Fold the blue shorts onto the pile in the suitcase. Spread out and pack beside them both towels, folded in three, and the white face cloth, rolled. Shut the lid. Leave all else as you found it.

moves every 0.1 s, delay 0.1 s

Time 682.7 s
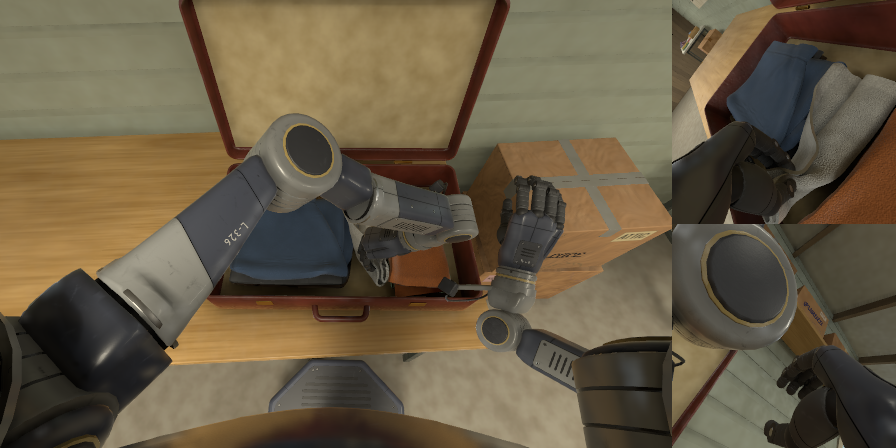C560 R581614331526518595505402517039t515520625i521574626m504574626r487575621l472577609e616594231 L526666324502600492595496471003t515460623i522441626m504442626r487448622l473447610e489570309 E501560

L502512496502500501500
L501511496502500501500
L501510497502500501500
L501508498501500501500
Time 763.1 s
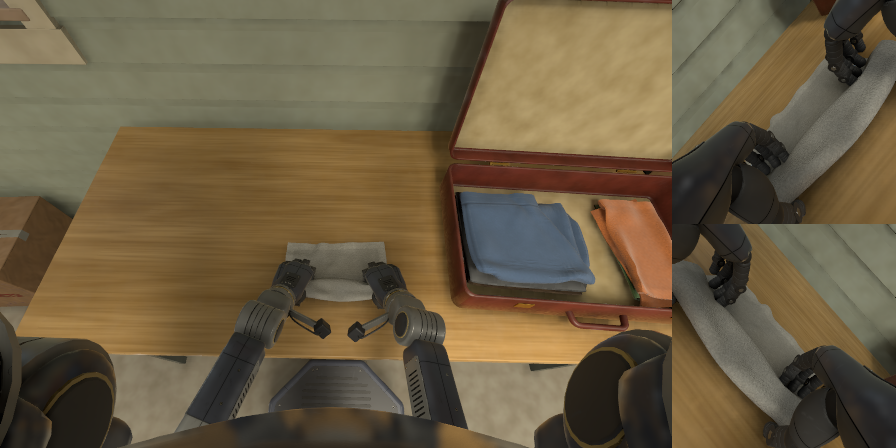C560 R525685311500599513471487595043t515518624i521575625m504576625r488575622l473577609e535617206 L483684312500599513467512406045t515484625i521424625m504423626r487425622l473423609e446621211 E501560

R500500497501500500500m500499500r500495500l500495500 L499500496501500500500t500495500i500505500m500505500r500504500l500504500
R501500497t501509498i500495499m500498499r500495500l500495500 L499500497501500500500t500495500m500504500
R501500497501500500500t501514497i500492498m500496499r500495500l500495500 L499500497501500500500m500501500r500506500l500506500
R500500497502500500500t501513497 L499500497502500500500t500492498i500505499m500503499r500507500l500507500
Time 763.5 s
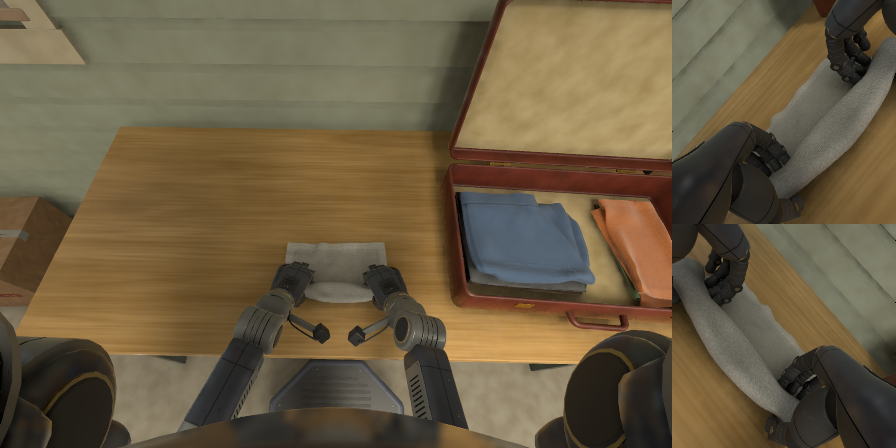C560 R525685310500599515471486595031t516525623i521570625m504573625r488569622l473571609e536616204 L482684311500599515467514407034t515478625i521430626m504429626r487429622l473427609e446620209 E501560

Ri500495500m500497500r500498500l500498500 Lt501487497i500508499m500505499
R501500498501500500500t500504500i500496500m500497500r500497500l500497500 L500500498t501487497i500508498m500505499l500503500
R501500498t500503500i500496500m500497500r500497500l500497500 L499500497501500500500t501491498i500506499m500504499r500502500l500502500
R500500498501500500500t500504500i500496499m500496500r500497500l500497500 Lt500494499i500505499m500504500r500503500l500503500
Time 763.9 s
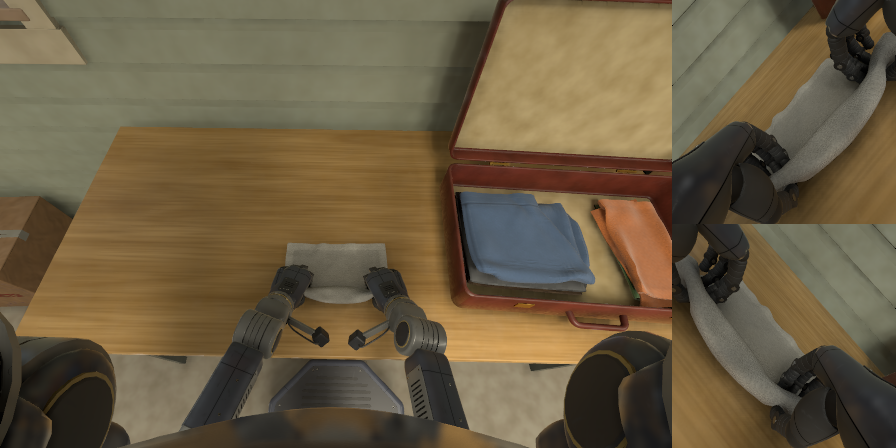C560 R525685309500599517471484594015t516536622i521564624m504568624r488566622l472568609e537615203 L482685310500599517467516407015t516466622i521437624m504434624r487435622l472434609e446619208 E501560

R500500498t500504499i500495499m500496500r500497500l500497500 L499500498m500503500r500503500l500503500
Rt500504499r500497500l500497500 L499500499501500500500t500495499i500505499m500503500r500503500l500503500
R501500498t500504499i500495499m500497499r500497500l500497500 L500500499t500495499i500506499m500503500r500503500l500503500
R501500499501501500500 L500500499r500503500l500503500
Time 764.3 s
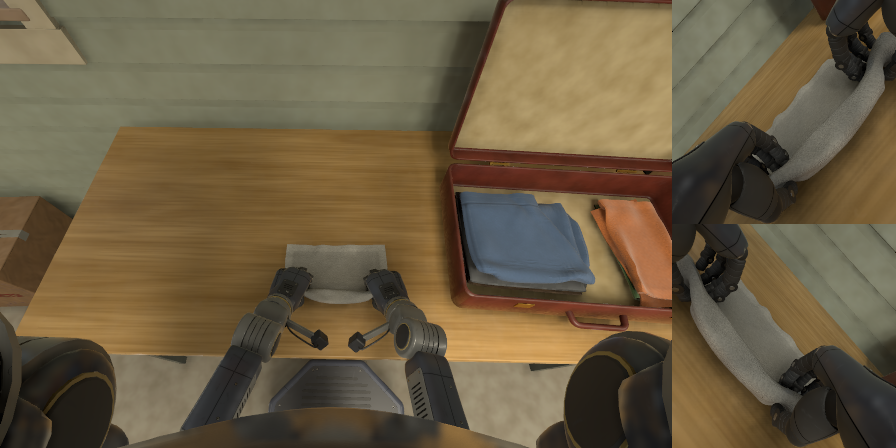C560 R525685308500598517471483594010t517538621i521562624m504564624r488562622l472564609e537615202 L482685309500598518467517407010t516463622i521438625m504437625r487439622l472438609e446618206 E501560

Rt500504499i500495499m500497499r500498500l500498500 Lt500497499r500503500
Lt500499500i499504499l500502500
Rm500498500 Lt500501501i499503500r500502500
Rt499502500r500499500l500499500 Lt500502501i500502500
Rt499501500i499496499 Lt500502501l500501500
Rt499500501i499497500r500499500l500499500 Lm500501500r500502500l500502500
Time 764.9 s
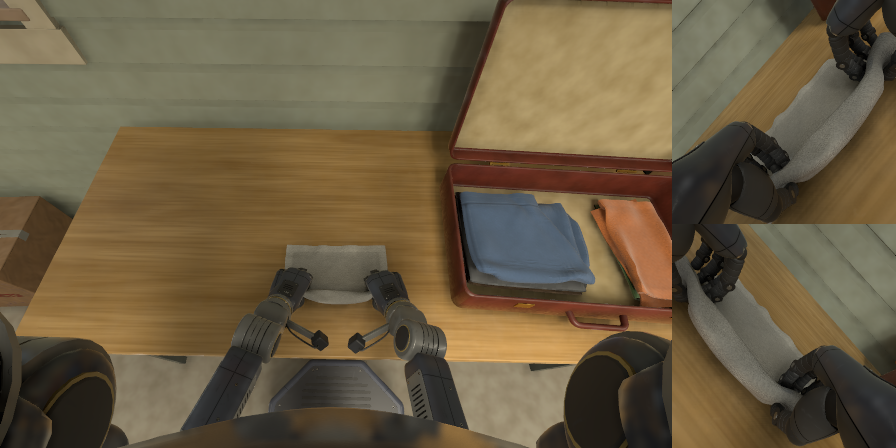C560 R525685308500598518471482594009t517538622i521561624m504563625r488560622l472561609e537615202 L482684309500598518467517407012t516466623i521439625m504438625r487443622l472441609e446618206 E501560

Rt499499501i500498500m500499500r500499500l500499500 Lt499501500
Rt499498501r500498500l500499500 Lt499501500
Rl500498500
Rt499498500i500499500
Rt499499500 Li499501500
Rt499499500r500501500l500501500 Lt499500500m500499500r500499500l500498500
R500500499499500500500t499498501i500501500m500501501r500504500l500504500 Lt499501501i500499500r500495500l500495500
Rt500493501i500505500m500504501r500508500l500508500 L500500499499500500500t499505501i500495500m500494501r500493499l499489500
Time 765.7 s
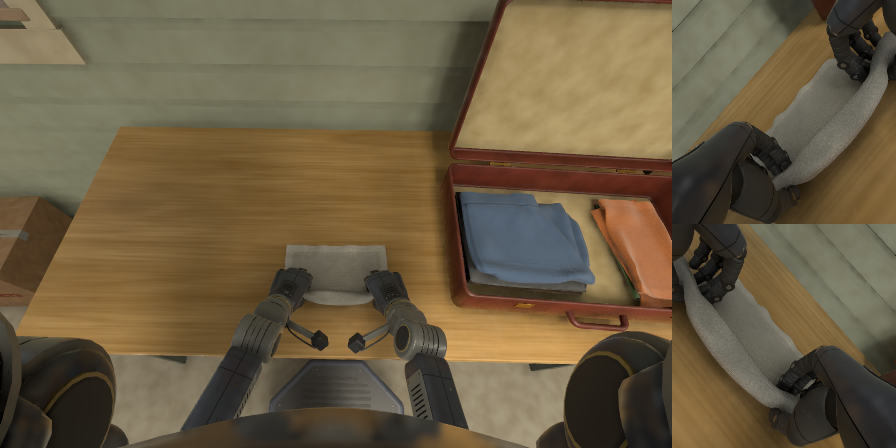C560 R525685308500598518471482594013t516534624i521561625m504562625r488558622l472559609e537615202 L482685309500598518467517407014t516468624i521439626m504439625r487444622l472442609e446618206 E501560

R500500500499500500500t500497500i500503500m500502500r500506500 Lt500501500i500498499m500498500r500493500l500493500
Rt500493500i500508500m500506500r500509500l500509500 L500499500499500500500t500506500i500492500m500493500r500491500l500491500
R500499500499500500500t500497500i500501500m500501500r500503500l500503500 Lt500501500i500499500m500499500r500496500l501499500
R500499499498500500500t500492500i500506500m500506500r500507500l500507500 L500498500499500500500t500507500i500493500m500493500r500492500l501493500
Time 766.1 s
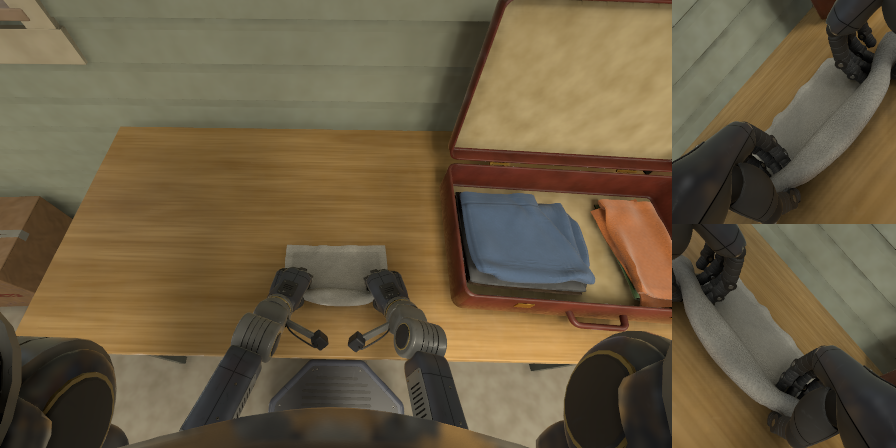C560 R525685308500599517471484594025t515527624i521568625m504567625r488568622l472569609e536615202 L482684309500599516467516407025t515473625i521432625m504433625r487434622l472431609e446618207 E501560

R500499499t500497500i500501500m500501500r500501500l500502500 L500498500498500500500t500501500i500501500m500499500r500498500l501499500
R500498500499500500500t500494500i500506500m500506500r500506500l501507500 L500498500498500500500t500507500i500494500m500494500r500493500l500493500
R500497500498499500500t500499500i500502500m500502500r500502500l501502500 L501498500t500501500i500499500m500499500r500499500l500499500
R500494500t500496500i500504500m500504500r500504500l500504500 L501494499498500500500t500505500i500495500m500495500r500495500l500495500
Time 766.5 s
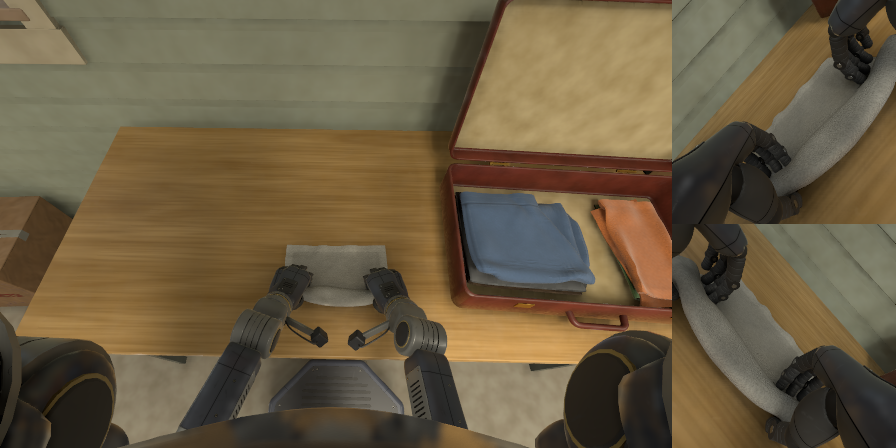C560 R525684308500599515471486595033t515522624i521571625m504571625r488571622l472573609e535615203 L482684309500599514467514407032t515477625i521430625m504430625r487429622l473427609e446619207 E501560

R500490500499500500500t500499500i500501500r500501500l500501500 L500490499t500501500i500499500m500499500r500499500l500499500
R500486499498500500500t500497500i500502500m500503500r500503500l500502500 L500486500499500500500t500503500i500497500m500497500r500497500l500497500
R500483499498500500500r500502500 L500484500498500500500t500501500i500499500m500499500r500499500l500499500
R500483500t500498500i500502500l500502500 L500483500t500502500i500498500m500498500r500498500l500498500
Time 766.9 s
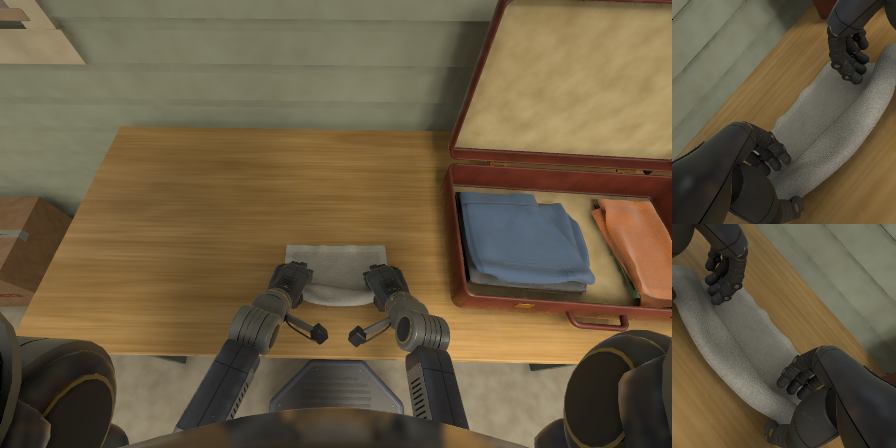C560 R525680308500599512471489595040t515520624i521574625m504575625r488575622l473577609e534614203 L482680309500599512467512406039t515480625i521426625m504426625r487426622l473424609e445619207 E501560

R500485500498500500500i500501500l500501500 L500484500498500501500i500499500m500499500r500499500l500499500
R500488502 L501488502
R500492506498500500500t500502500i500498500m500498500r500498500l500499500 L501491505498500500500t500499500i500501500m500502500r500501500
R499495514497500500500t500504500m500499500l500498500 L500494513497500500500l500501500
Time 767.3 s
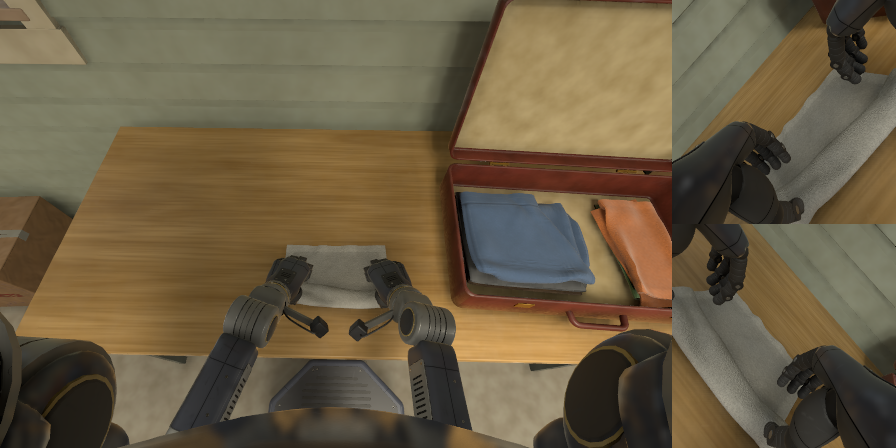C560 R525674308500600510471491595043t515518624i521576625m504576625r488576622l473578609e532614203 L482673310500600510467509406042t515482625i521425625m504424625r487424622l472422609e445619208 E501560

R500496523497500500500t500501500i500499500m500499500l500499500 L499496522497500500500t500498500i500502500r500502500
R500497528497500500500t500502500i500499500m500499500r500498499l500498500 L499498528t501496500i500502500r500502500l500503500
R500498529498500500500t500499500l500499500 L500498529498500500500t500499500i500501500m500501500l500500499
R500499526498500501500t500502500i500499500r500498500l500498500 L500498526498500500500t500497500i500502500r500502500l500502500
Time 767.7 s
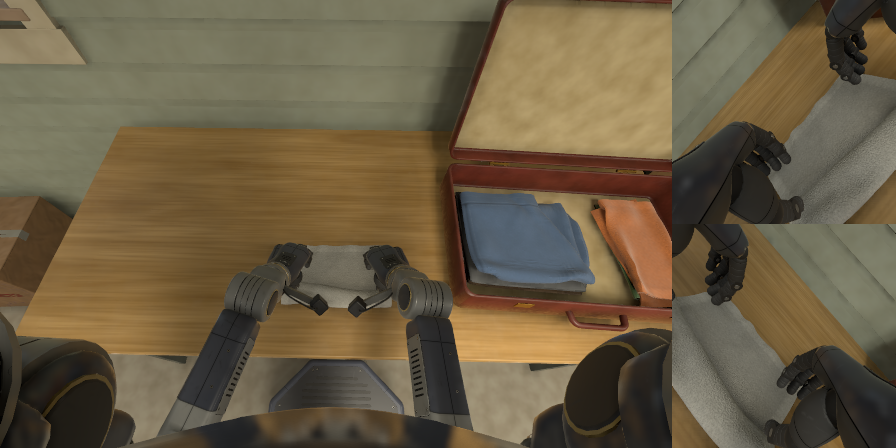C560 R525672317500600505471495596039t515520624i521574625m504574625r488574622l472576609e534621213 L481672318500600506467505406038t515480625i521426625m504426625r487426622l472424609e446624218 E501560

R500500522t500500501m500499500r500500501l500499500 L500500521498500500500t500499500i500501500l500501500
R500502518499500500500t500502500i500499500r500499500l500498500 L500502518t500496500i500502500m500501500r500502500l500503500
R500504516t500501500l500499500 L500504516499500500500t500499500l500501500
R500505515t500504499i500499500m500499500r500498500l500498500 L500506515t500497500i500502500r500502500l500502500
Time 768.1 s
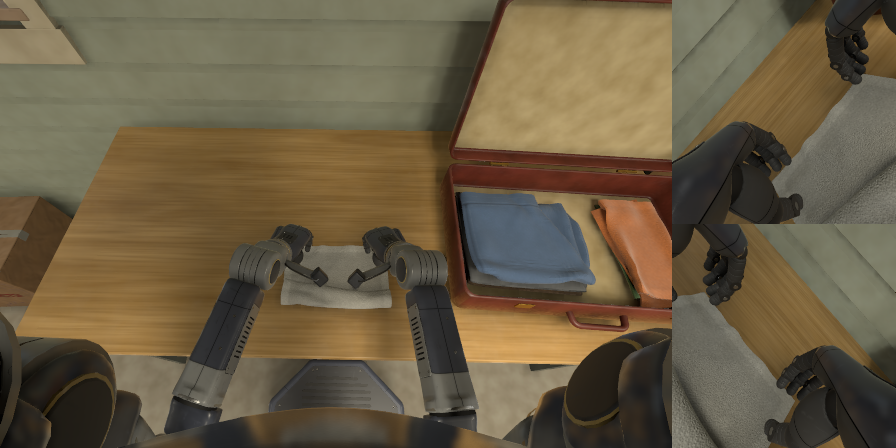C560 R525672327500600502471498596037t515521625i521573625m504573625r488573622l472575609e542627225 L481672328499600503467502406034t515477625i521428625m504427625r487428622l472426609e447628229 E501560

R500506515500500500500t500501500r500499500l500499500 L499507514t500499500i500502500m500502500l500502500
R500508514499500500500t500502500i500499500r500498500l500498500 L499507513500500500500t500497499m500501500
R500508512t500499500m500499500r500499500l500499500 L500507512499500500500t500500499i500501500m500502500r500501500
R500508510t500501500r500499500l500498500 L500508510t500501500i500501500m500502500l500501500
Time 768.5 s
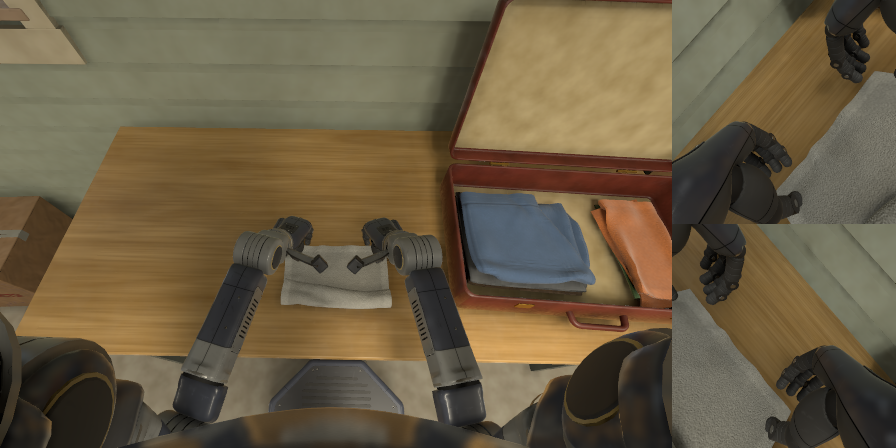C560 R525675334500600501471499596033t515524624i521572625m504572625r488571622l472573609e549630233 L481675334499600501467501406030t515475624i521430625m504429625r487430622l472428609e447630236 E501560

R500507509t500506499i500497500m500498500r500499500 L500508508t500501500r500501500
R500507507500500500500t500499500i500499500m500499500 L500507507t500498500i500502500
R500506506t500504500i500497500m500498500 L500506507500500499500t500500501i500501500m500501500
R500504504t500499500i499500500m500499500 L499504504t500500501
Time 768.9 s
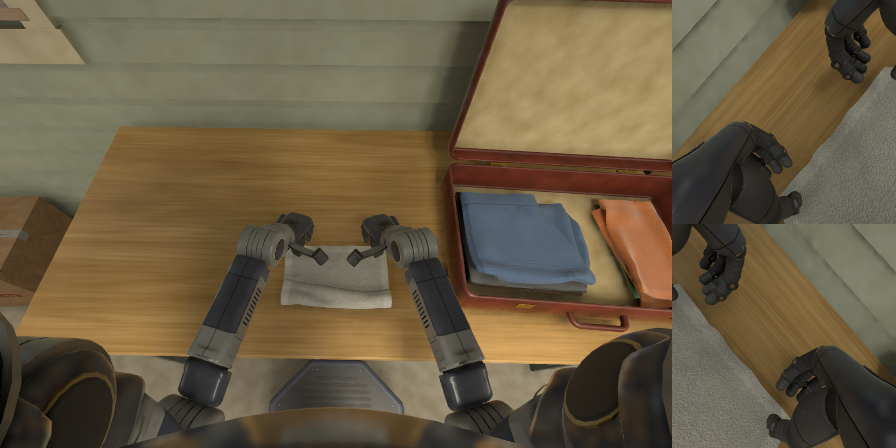C560 R525679338500600500471500596029t515526624i521570625m504570625r488569622l472571609e554630238 L481679339499600500467500406028t515475624i521432625m504431625r487431622l472429609e448630241 E501560

Rt500505499i500497499 Lt500501500i500499500
Rt500498500i500499500m500499500
hold
Ri500502501l500501500 Lt500501500i500499500m500499500r500499500l500499500
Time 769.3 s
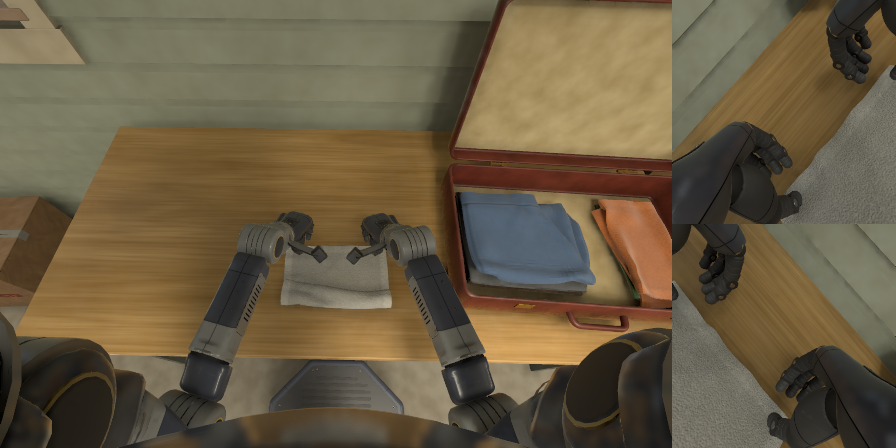C560 R525680339500600500471500596026t515527624i521568625m504569625r488569622l472571609e555631240 L481680340500600500467500406028t515475624i521432625m504431625r487431622l472429609e448630242 E501560

R500498497i500501500 L501498497
R500495494t500498500i500502500m500501500r500501500 L501495495t500502500i500498500m500498500r500498500l500498500
R500492491i500501500 L500492492
R500490490t500498500i500502500m500502500r500502500l500502500 L500491490
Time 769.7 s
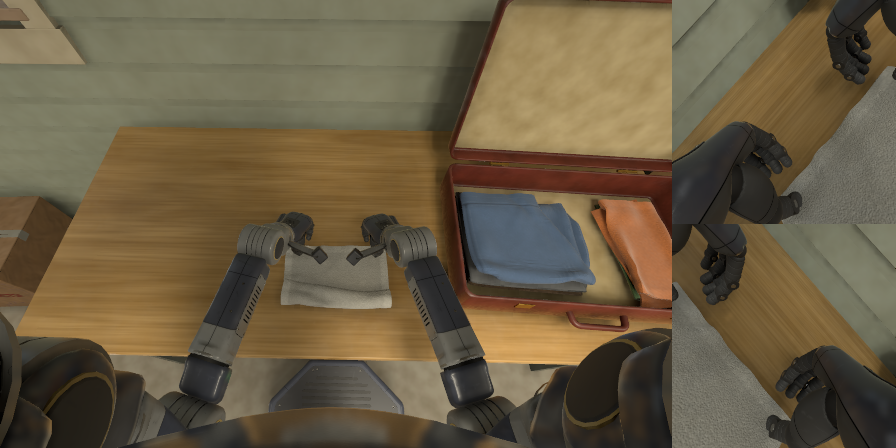C560 R525679338500600500471500596029t515525624i521569625m504569625r488569622l472572609e554630239 L481679339500600500467500406030t515476624i521430625m504430625r487430622l472428609e448630241 E501560

R500490488501500500500 L500491489501500500500t500502500i500498500m500498500r500498500l500498500
R501491487t500498500i500502500m500502500r500502500l500502500 L500491489
R501491486m500502500r500502500 L500492487501500500500t500503500i500497500m500497500r500497500l500497500
R500491485501500500500t500498500i500502500m500502500r500502500l500502500 L501492486t500502500i500499500m500499500r500499500l500499500
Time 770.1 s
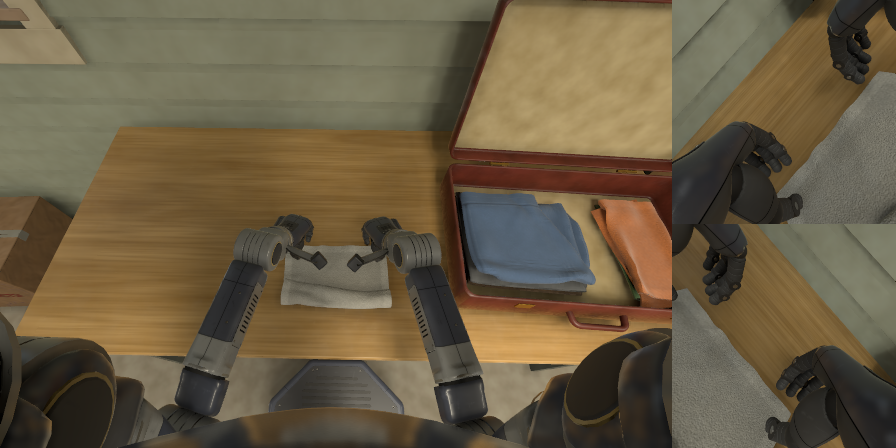C560 R525675334500600501471499596033t515523624i521571625m504571625r488571622l472574609e549629233 L481675335500600501467501406035t515478624i521428625m504428625r487428622l472426609e447630237 E501560

R500492483t500498500i500502500m500502500r500502500l500502500 L501493485501500501500t500504500i500497500m500497500r500497500l500497500
R500494482501500500500 L501494484t500501500i500499500m500499500r500499500l500499500
R500496480501500500500t500495500i500504500m500504500r500504500l500504500 L501496482501500500500t500507500i500493500m500493500r500493500l500493500
R499498478501500500500t500498500i500502500m500502500r500502500l500502500 L501498480t500501500i500499500m500499500r500499500l500499500
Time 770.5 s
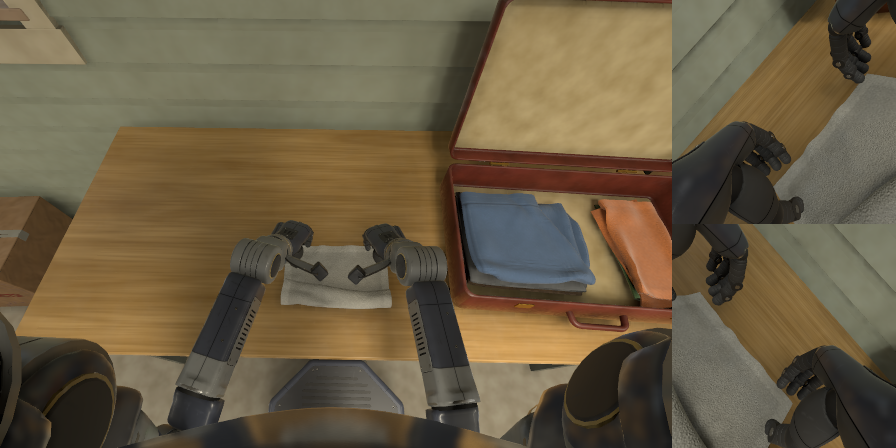C560 R525672327500600503471497596038t515521624i521573625m504573625r488574622l472576609e542627224 L481672329499600503467502406041t515481624i521425625m504425625r487425622l472423609e447629230 E501560

R499500475501500500500t500492500i500508500m500508500r500508500l501508500 L502500477501500500500t500509500i500492500m500492500r500492500l501492500
R500502472501500500500t500498500i500501500m500501500r500501500l501502500e482483471 L502502475t500501500i500499500m500498500r500499500l501496500
R500503472502500500500t500491500i500508500m500508500r500508500l500508500 L503503474501500500500t500509500i500491500m500491500r500491500l500492500
R500503474t500499500i500501500m500501500r500501500l500502500 L503503475t500505500i500498500m500496500r500498500l500497500
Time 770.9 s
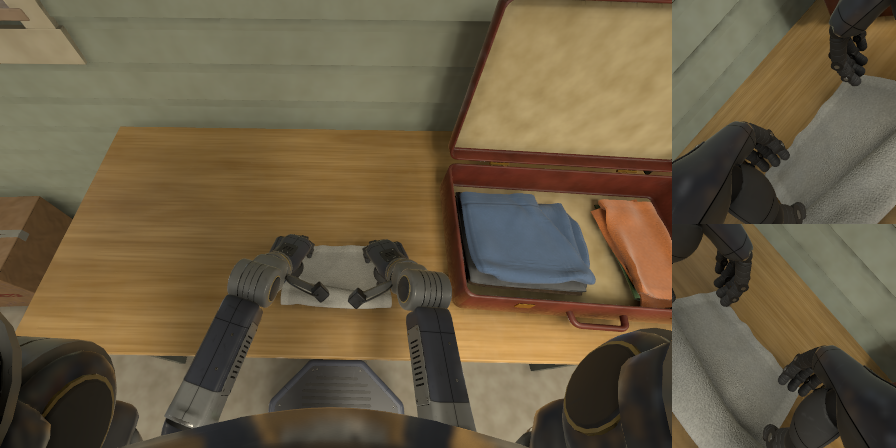C560 R524672315499600505471495596049t515515624i521579625m504579625r488579622l473582610e533618210 L482672318500600504467504406053t515487624i521419626m504419625r487419622l473415609e446624218 E501560

R500503479501500499500t500491500i500509500m500509500r500509500l500508499e501487479 L502504480501500500500t500509500i500492500m500492500r500491500l500494499
R500504486501500500500t500499500i500501500m500501500r500501500l500504499 L501505487501500500500t500506500m500497500r500498500l500498499
R500506493501500500500t500492500i500507500m500508500r500507500l500505499 L501506494t501508500i500491500m500492500r500491500l500493498
R500507497t501499500i500501500m500501500r500501500l500499500 L501507498t501504500i500496500m500498500r500497500l500498499
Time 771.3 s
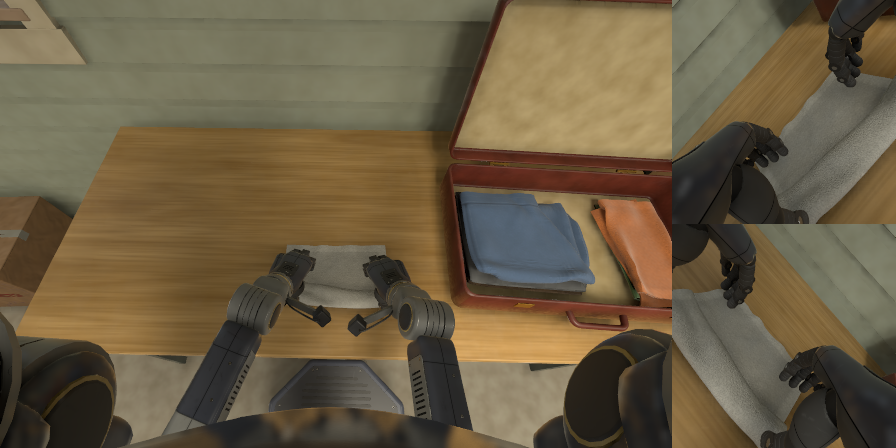C560 R524673308500600507471493595062t514508624i521585626m504585625r488586622l472590609e533615204 L483674312500600506467506406069t514495625i521412626m504412625r487412622l472409609e445622212 E501560

R500508499t501496500i500504500m500504500r500504500l500502499 L500508500t500507500i500493500m500492500r500491499l500494498
R500510500m500501500l500501500 L500510500499500500500t500502500i500498500m500497500r500497499l500498499
R500511500t500498500 L500510500t500503500i500497500m500495500r500495500l500497499
R500511499 L500510499m500498500r500498500l500498499
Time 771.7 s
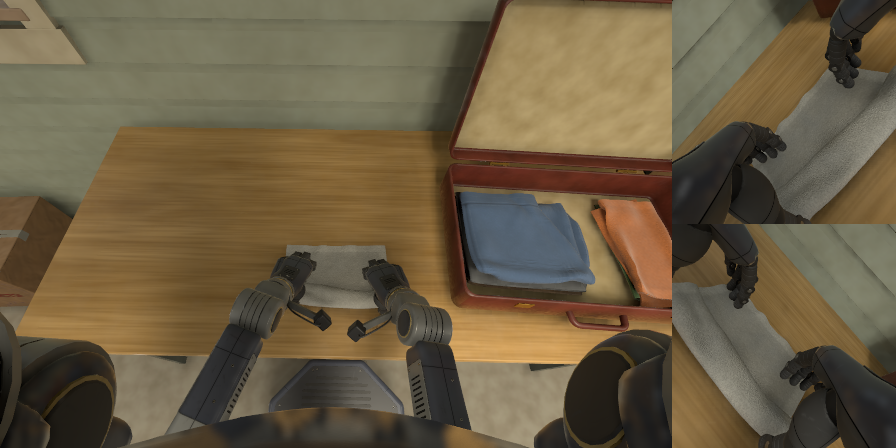C560 R524677307500600508471493595069t515505624i521589626m504589626r488589622l472591608e534615203 L483678311500600505467505406083t515503625i521404626m504405626r487404621l472404606e445622212 E501560

R500510499501500500500 L500510499
R500510500i500499500 L500510500
R500509500 L500508500500500500500t500496501i500501500m500501500r500501500
R500508499t500501500m500499500r500499500l500499500 L500508500499500500500t500500499i500499500m500500499l500499500
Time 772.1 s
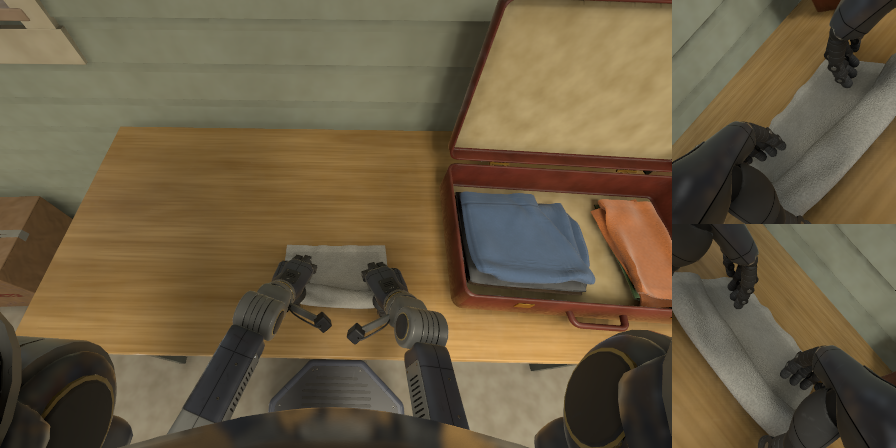C560 R524682308500600508471492595070t515504624i521589626m504589626r488590622l472591608e535615204 L483682311500600505467505406086t515504625i521403626m504403626r487402621l473404607e445622213 E501560

R500505499 L500505500t500499500i499500500r500502500
R500502499t500503500m500498500l500498500 L500502499t500501500i500499500m500501500l500501500
Rt500504501m500499500r500498500 L500500498t500498501r500503500
R500500499t500502500r500500499l500498501 L500500497501500500500t500493500i500502500m500502500r500504500l500502501
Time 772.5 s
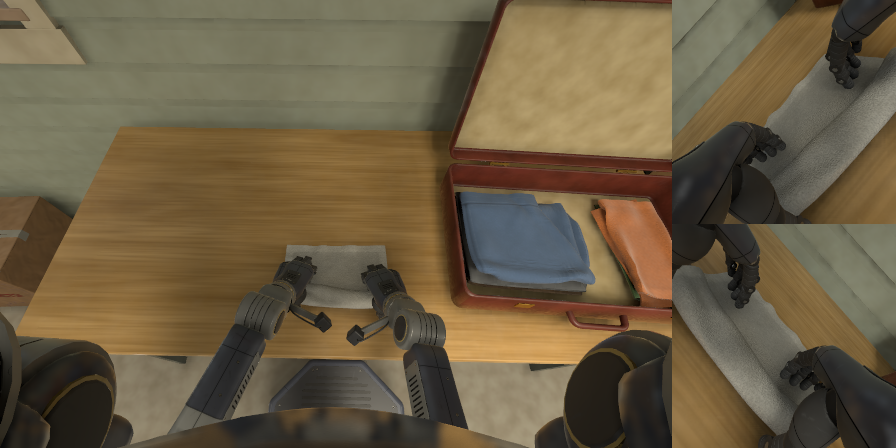C560 R524684307500600508471492595067t515506624i521589626m504588626r488589622l472589609e535616204 L483685311500600504467504406084t515502625i521403626m504404625r487404621l473405607e445622213 E501560

R500500499501500500500t500502500r500497500 Lt500497499i500504499m500504500
Rt500506500i500498500m500498500r500496500l500497500 L500500498t500499499m500505500r500504500l500503501
R500500498t500502500i500496500m500496500 L500500497t500498500i500504500m500505501r500503500l500503501
R500500498501500500500t500503500m500495500r500496500l500497500 L500500497i500502500m500501500r500505500l500504501
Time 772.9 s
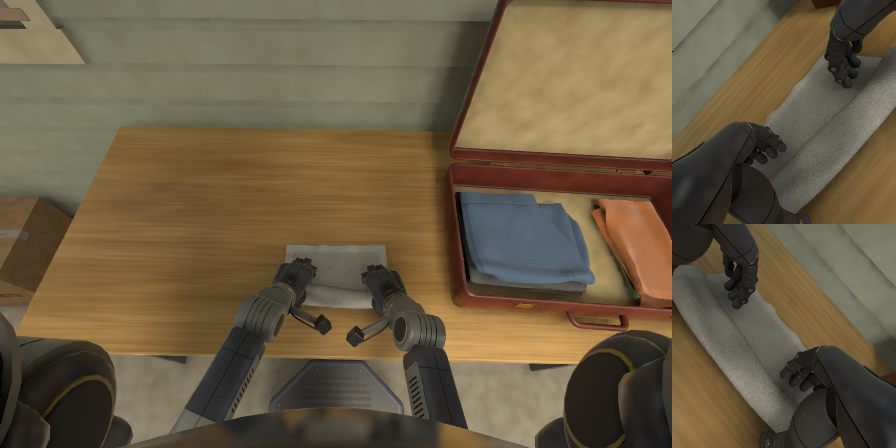C560 R524684307500600509471491595063t515509625i521588626m504587626r488586622l472587610e535615204 L483685310500600505467505406076t515498624i521406625m504408625r487408621l473407608e445622212 E501560

Ri500496500m500496500r500497500l500498500 L500500497t500492501i500504501m500501500l500503501
Rt500503500i500496500m500496500r500496500l500497500 L500500497501500500500t500496500i500505500m500505500r500504500l500504501
R501500498501500500500i500496500m500497500l500497500 L500500497i500505500m500505500r500504500l500504501
Rt500501500i500499500m500499500r500495500l500496500 L499500497t500499500i500505500m500505500r500505500l500505500
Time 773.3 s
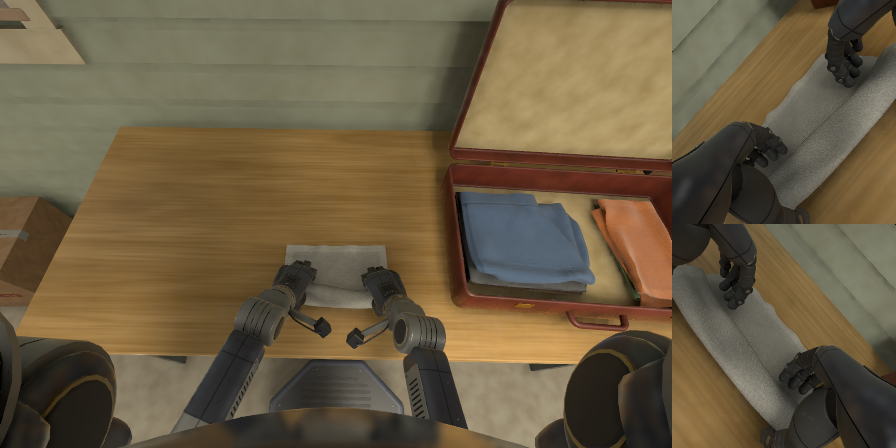C560 R524685307500599510471490595055t515512625i521583626m504582626r488582622l472583609e536615203 L483685309500600505467505406066t515492625i521411626m504411625r487413621l473411609e445621211 E501560

Rt500506499i500497499m500498499r500495500l500495500 L499500497501500500500t500497500i500505500m500505500r500505500l500505500
R500500499501500500500t500510499i500495499m500497499 L500500497t500495500i500505500m500505500r500505500l500504500
R500500498t500512498i500494499m500496499r500497500l500497500 L500499497501500500500t500492500i500505500m500505500r500505500l500504500
Rt499502500i500496500m500496500r500498500l500498500 L500499496502500500500t500496500i500505500m500505500r500505500l500504500
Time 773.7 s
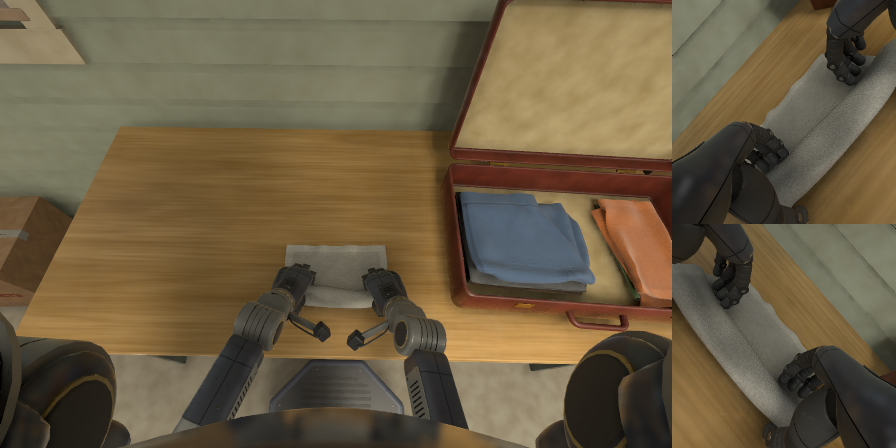C560 R524685306500599511471489595045t516518624i521579625m504579625r488576622l472578609e536615202 L483685308500600506467506406057t515490625i521417625m504418626r487419621l473418609e445620210 E501560

R501500499501500500500i500497501m500496501r500498500l500498500 L499500496t500497500i500505500m500505500r500504500l500504500
R501500499t500498501i500500501m500501501r500497500l500497500 L499500497501500500500t500496500i500505500m500505500r500504500l500504500
R501500498t501507500i500497500m500499500r500497500 L500500497501500500500i500505500m500505500r500504500l500504500
R500500499501500500500t501513498i500494499m500498499r500497500l500497500 L500500497502500500500t500495500i500505500m500505500r500505500l500504500
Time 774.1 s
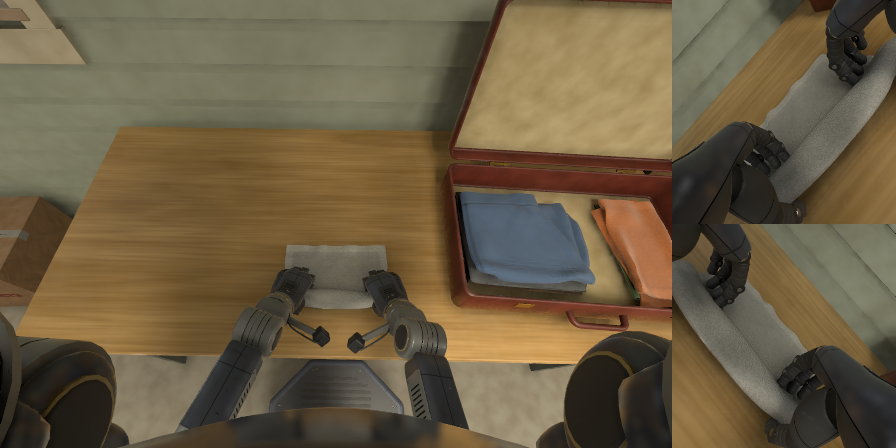C560 R524685306500599512471488595039t515521624i521575626m504575625r488573622l472575609e537614202 L482685307500600509467508406045t515484625i521424626m504424625r487425621l473423609e445619208 E501560

R500500499t501514497i500493499m500496499r500498500 L499500497t500495500i500505500m500505500r500504500l500504500
Rt500510497i500494499m500496499r500497500l500497500 L499500497501500500500t500495500i500505500m500505500r500504500l500505500
R501500499501500500500t500506499i500495500m500496500r500497500l500497500 L499500497501500500500t500494500i500505500m500504500r500503500
R501500499t500504500i500496500m500496500r500496500l500496500 L499500497t500496499i500502500m500501500r500506500l500506500
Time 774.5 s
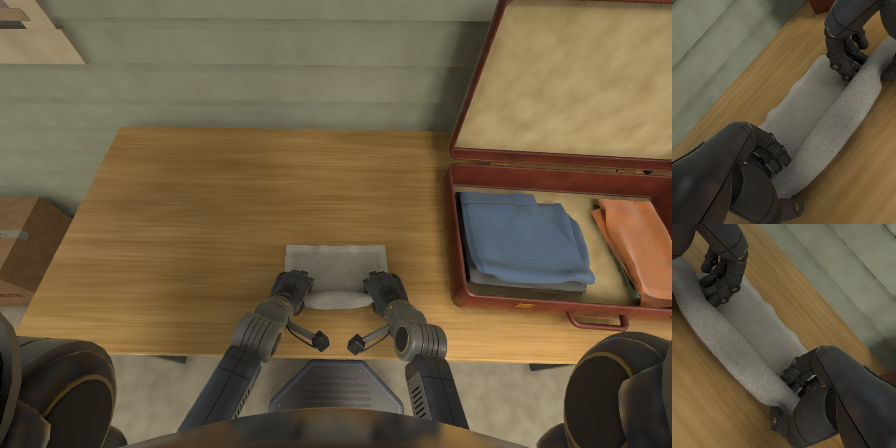C560 R525685306500599513471487595018t516536621i521567624m504571624r488569622l472571609e537614201 L482685305500599511467510406032t515478625i521430626m504431626r487431621l472429609e445618206 E501560

R500500498t500503500 L499499498501500500500t500490498i500505499m500503499r500506500l500506500
Rt500504499i500496499m500496499r500496500l500496500 L500499498t501486496i500508498m500505498r500506500l500505500
Rm500497500 L500500498501500500500t501487497i500508498r500503500l500503500
Rt500501500r500497500l501497500 L500500498i500506499m500504500r500502500l500502500
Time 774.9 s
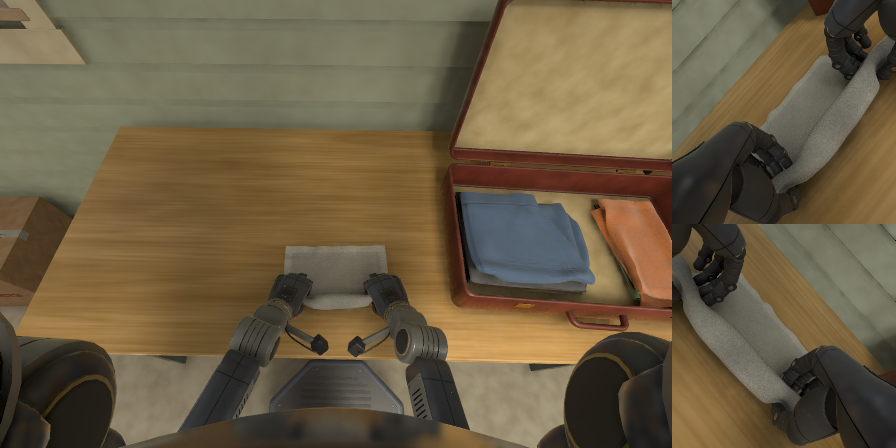C560 R525685305500599514471487595011t516540621i521564624m504567624r488565622l472567609e537614201 L482685305500599512467512406014t516465622i521437624m504435624r487438621l472436609e445617204 E501560

R501500499t500499501i499498500 Lt500496499r500502500l500502500
Rt499497501i500499500r500498500l500498500 Lt500497499i500504499m500502500r500502500l500502500
Rt499496501i500500501 Lt499498500m500502500r500503500l500503500
Rt499496501i500501500 Lt499501501i500502500m500501500
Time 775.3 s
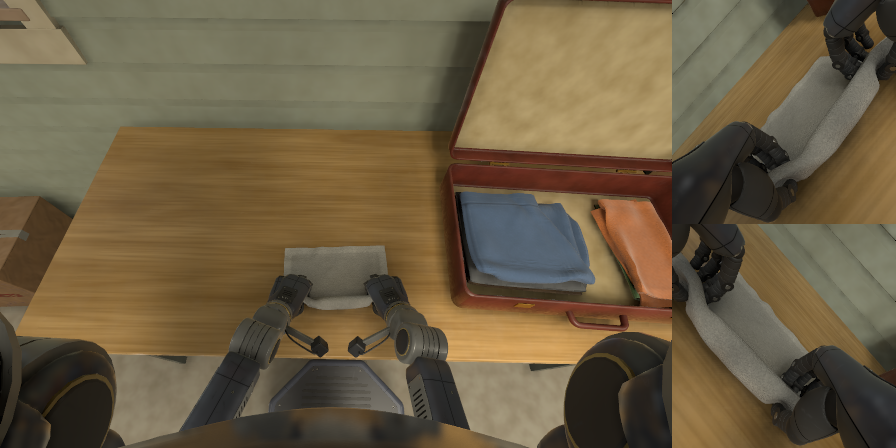C560 R525685305500599514471487595012t516538622i521564625m504565624r488562622l472564609e538614201 L482684304500599513467512406008t517462621i521439624m504438624r487440622l472438609e445617204 E501560

Rt500496501m500501500 Lt499503501i500500501
Ri500501500m500501501 Lt499503501r500501500l500501500
Rt500498501 L500501499t499503501r500501500l500501500
R501500501t500498501 L500501500t499503501
L500501500r500501500l500501500
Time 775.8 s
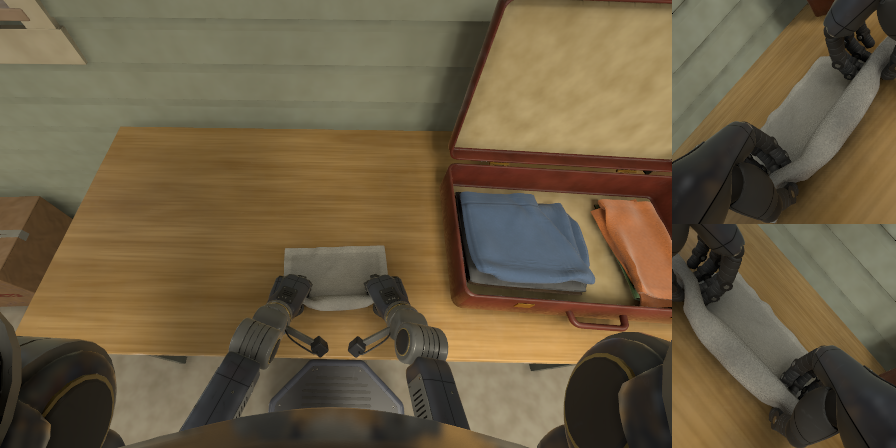C560 R525685305500599514471487595018t516533623i521565625m504566625r488562622l472564609e538614200 L482685304500599512467512406012t516465623i521439625m504439625r487442622l472441609e445617204 E501560

Lm500500501r500501500
Rr500499500
R500500500501500500500 Lt500501500
hold
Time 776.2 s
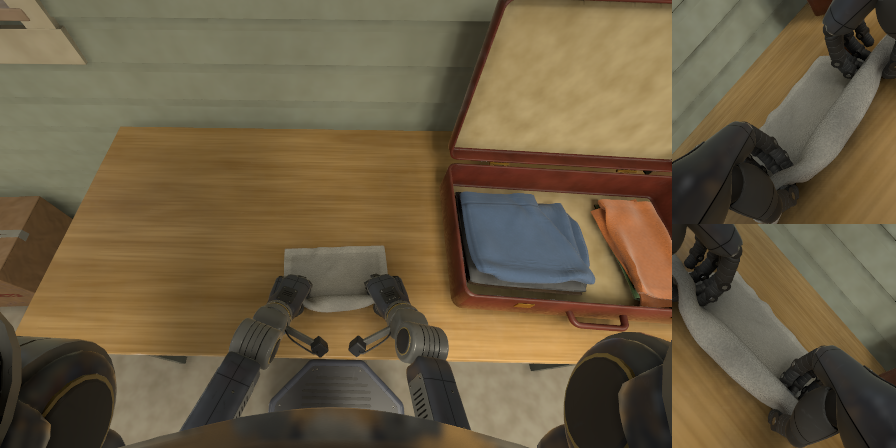C560 R525685305500599514471486595019t515532624i521565625m504566625r488561622l472564609e538614201 L482685304500599512467512406014t515467624i521439625m504439625r487444622l472441609e445617204 E501560

R500500499i500501500 Ll500501500
Rt500499500
L500500499t500501501i500499500m500499500r500497500l500497500
L500500498t500504501i500496500m500496500r500492500l500493500
L500500497499500501500t500505500i500494500m500494500r500492500l500491500
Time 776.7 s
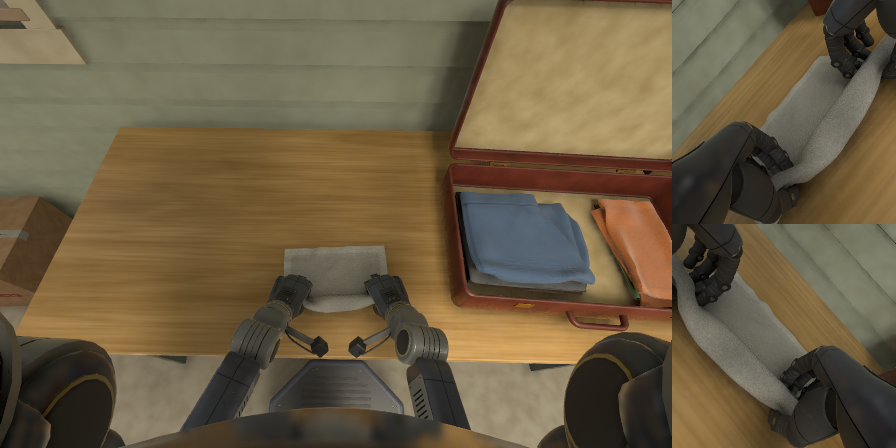C560 R525685305500599515471486595020t515531624i521566625m504566625r488561622l472564609e538614200 L482685304500599512467512406016t515469624i521438625m504438626r487442621l472440609e445616204 E501560

Lt500505500i500495500m500495500r500491500l500492500
L500499497499500500500t500504500i500496500m500495500r500493500l501492500
L500499497498500500500t500504500i500496500m500496500r500494500l501493500
L500500497498500500500t500504500m500497500r500496500
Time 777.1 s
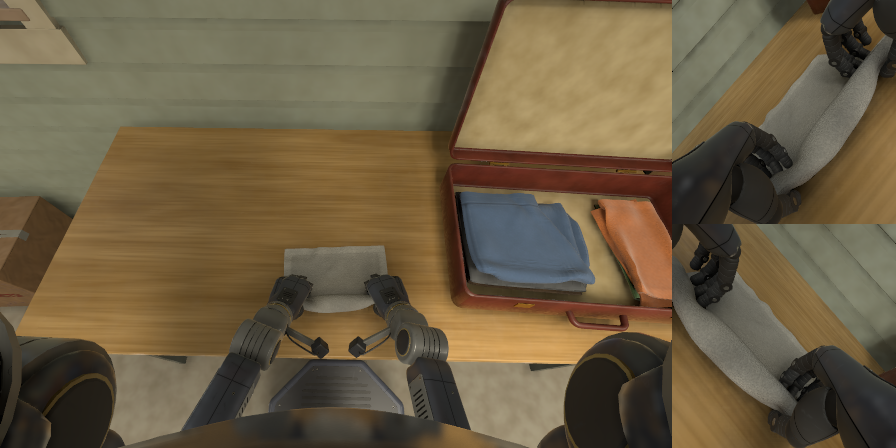C560 R525685305500599515471486595021t515531624i521566625m504566625r488561622l472564609e538614201 L482685303500599511467510406027t515474624i521432625m504432626r487432621l472431609e445616204 E501560

L501500497t500502500i500499500m500499500r500499500l500499500
L500500496499500500500
L500500496t500499500i500501500m500501500r500501500l500501500
L500500497
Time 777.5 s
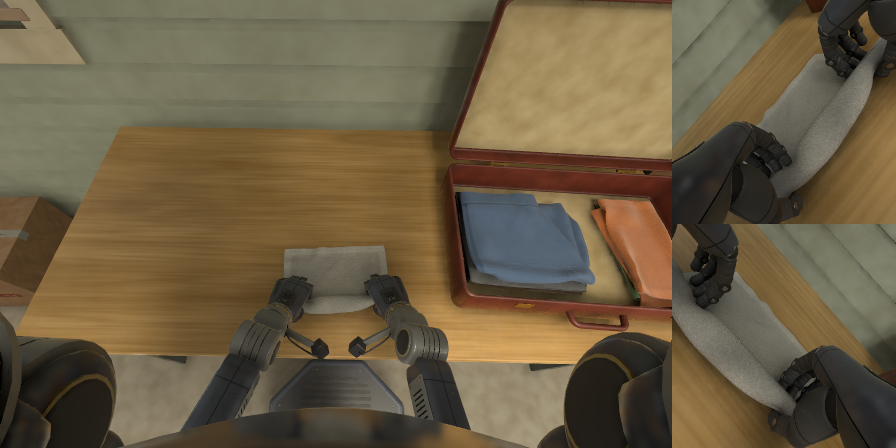C560 R525685305500599515471486595021t515531624i521566625m504566625r488561622l472564609e538614201 L482685302500600509467508406033t515477624i521429625m504429626r487429622l473427609e445616203 E501560

L500500497t500498500r500504500l500504500
L500499497t501493499i500503499m500502499r500506500l500506500
L500499497t501489498i500506499m500503499
L500500497499500500500t501487497i500507499m500504499r500503500l500503500
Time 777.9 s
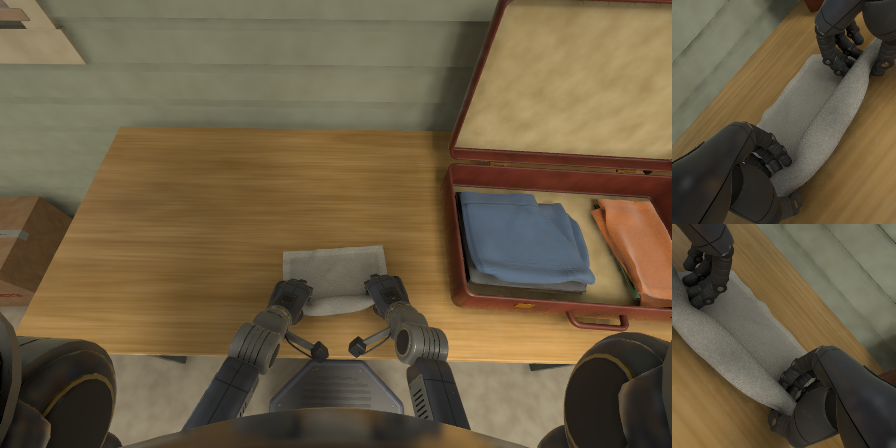C560 R525685305500599515471486595021t515531624i521566625m504566625r488561622l472564609e538614201 L481685300500600509467508406029t515475624i521431625m504431625r487433622l473431609e445615202 E501560

Lr500502500l500502500
L500500499t500497500m500503500r500503500l500503500
L500500498t500502501i500501500
Lt499504501i500500501r500502500l500503500
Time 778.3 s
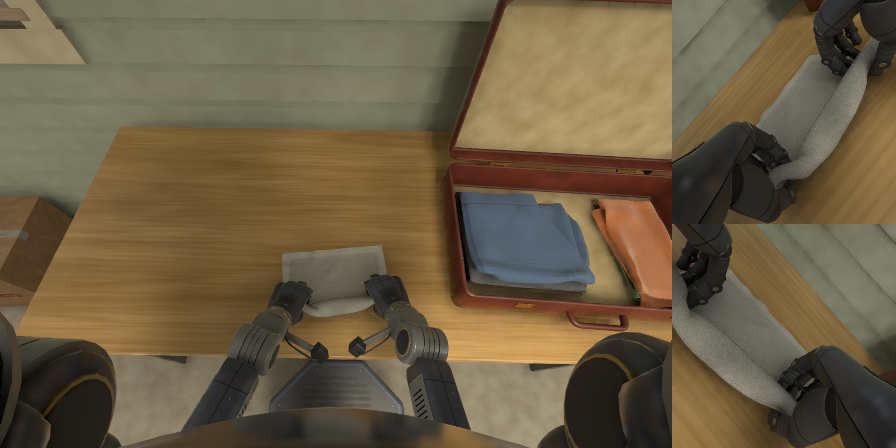C560 R525685305500599515471486595021t515531624i521566625m504566625r488561622l472564609e538614201 L481685300500600508467507406012t516463622i521436624m504435624r487437622l473435609e445615202 E501560

Lt499504501r500502500
Lr500502500l500502500
Lt500502501
Lr500501500l500501500
R500500500499500500500 Lt500501501r500501500
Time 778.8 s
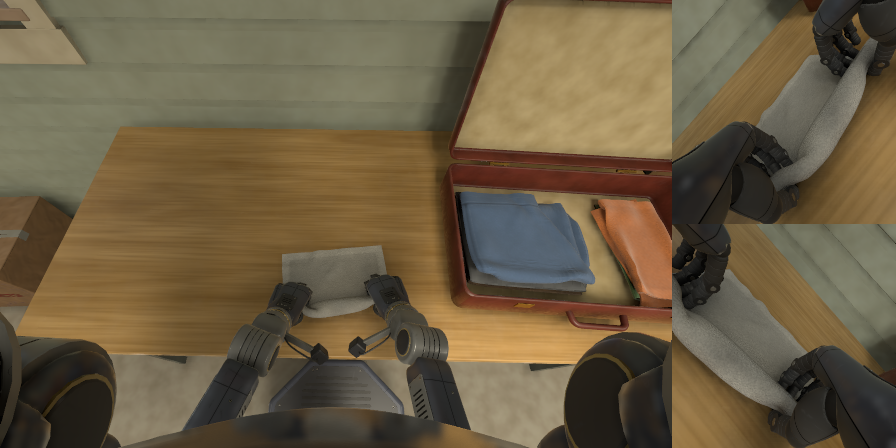C560 R525685305500599515471486595021t515531624i521566625m504566625r488561622l472564609e538614201 L481685299500600508467507406017t515468624i521436625m504436625r487440622l472438609e445615202 E501560

R500499500498500500500t500499500r500503500l500502500 L501499501498500500500m500500501
R500499501496500500500t500496500i500501500m500501500r500506500l500505500 L501499501496500500500r500501500l500501500
R500499502495500500500t500496500r500507500l500506500 L500499502495500500500m500501500r500501500
R500498502494500500500 L500499502494500500500i500501500m500502500l500502500
